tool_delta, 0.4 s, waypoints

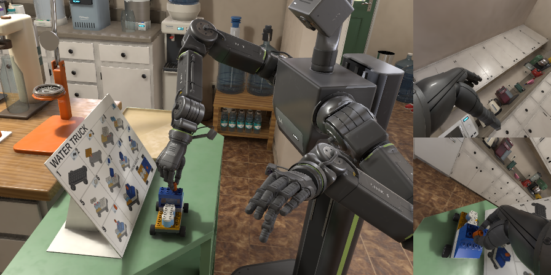R -65 575 799, 0 100 2, -45 2 -89, 4, tips 13 28 104, 13 51 105, 5 38 53, -8 35 47, -18 35 42. L 91 352 399, -52 50 -69, 30 87 40, 81, tips 13 10 103, 18 -89 104, 3 -90 105, -11 -90 102, -24 -88 86. Base. Camera 690, 2 47 88, 100 -4 0

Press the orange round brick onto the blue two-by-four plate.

R500500500500500500498t500499500i500501500m500500500r500499501l500500500 L500500500t500500500i500500500m500500500r500500500 B500500500
